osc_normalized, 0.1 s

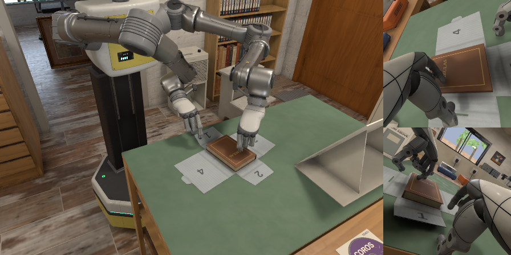R 527 17 26, 44 -2 -90, 85 -31 42, 38, tips 13 14 128, 17 88 129, 7 47 80, -11 43 71. L 673 114 34, -9 18 -98, -46 86 20, 27, tips 15 -21 122, 16 -81 124, 7 -47 80, -11 -43 71. Base. Camera 1126 -502 630, -63 52 -58, 63 78 2

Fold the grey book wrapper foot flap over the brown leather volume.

[0.011, -0.005, -0.004, 0.000, 0.000, 0.000, 0.27, 0.000, 0.000, 0.000, 0.000, 0.000, 0.000, 0.000, 0.000, 0.000, 0.000, 0.000, 0.000, 0.000, 0.000, 0.000, 0.000, 0.000, 0.000, 0.45, 0.000, 0.000, 0.000, 0.000, 0.007, -0.004, 0.000, 0.000, 0.000, 0.000, 0.000, 0.000, 0.000, 0.000, 0.000]
